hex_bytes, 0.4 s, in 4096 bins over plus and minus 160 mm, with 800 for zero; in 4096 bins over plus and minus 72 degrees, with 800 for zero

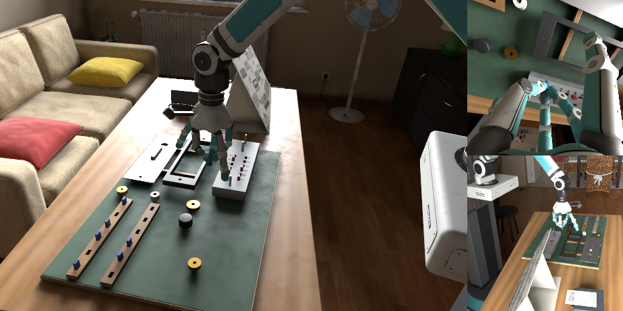R -32 484 770, 1 100 0, 74 0 67, 4, tips 0 -8 146, 92 -31 144, 6 8 146, -7 9 146, -89 -29 145. Base. Camera 591, 3 53 85, 100 -5 0

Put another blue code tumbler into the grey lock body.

816AD382D80E801CCCFFF800800800800800800800800800800800800800800800800800800
